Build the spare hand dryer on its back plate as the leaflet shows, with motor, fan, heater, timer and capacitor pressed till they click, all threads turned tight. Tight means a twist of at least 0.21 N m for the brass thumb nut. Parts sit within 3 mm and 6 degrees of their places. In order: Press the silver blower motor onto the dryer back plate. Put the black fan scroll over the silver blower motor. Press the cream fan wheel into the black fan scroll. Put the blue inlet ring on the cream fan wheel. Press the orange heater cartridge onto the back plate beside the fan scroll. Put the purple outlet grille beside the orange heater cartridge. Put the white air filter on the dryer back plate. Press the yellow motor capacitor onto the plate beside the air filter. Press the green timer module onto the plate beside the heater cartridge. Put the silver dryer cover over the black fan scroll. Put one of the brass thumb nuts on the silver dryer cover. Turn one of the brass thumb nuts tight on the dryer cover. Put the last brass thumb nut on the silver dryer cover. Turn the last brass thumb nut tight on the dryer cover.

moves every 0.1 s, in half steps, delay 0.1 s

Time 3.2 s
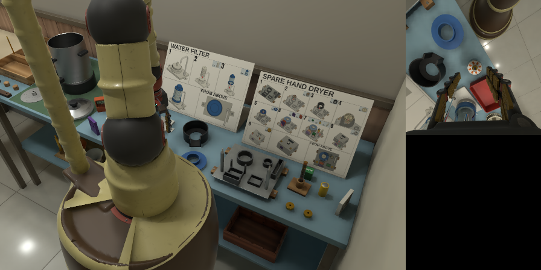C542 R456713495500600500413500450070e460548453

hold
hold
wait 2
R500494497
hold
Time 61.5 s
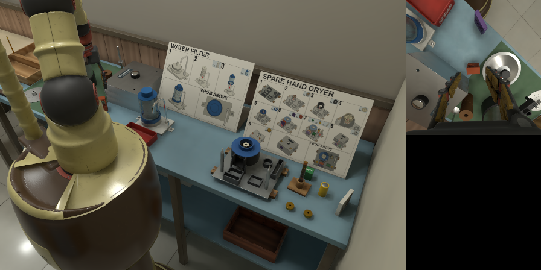C542 R381705564500600499403500478066e400558496

R500534494
R502520496
R500506497
hold
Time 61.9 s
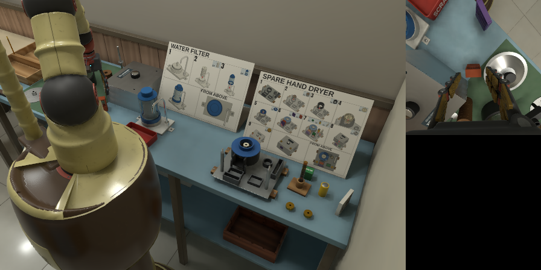C542 R381713565500600500403500477066e399563499

hold
hold
R500500497
R500504497
R500508494
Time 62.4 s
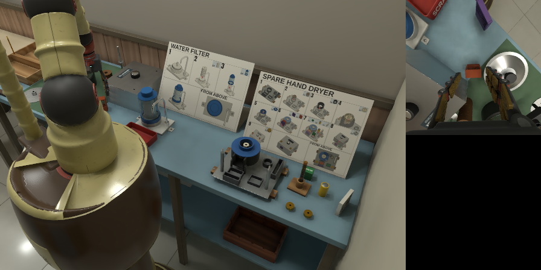C542 R381714565500600500403500477066e399564499

R500508494500502500500
R499506496
R500506497
R500508497
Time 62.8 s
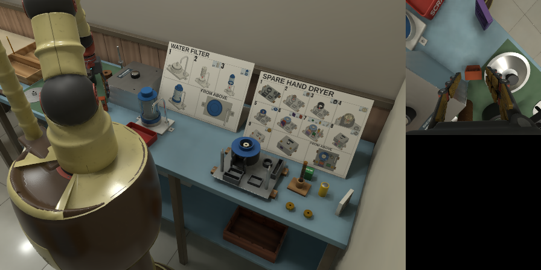C542 R380717564500600500402500478066e399566500

R500508497
R500506497
R500508497
R500508497
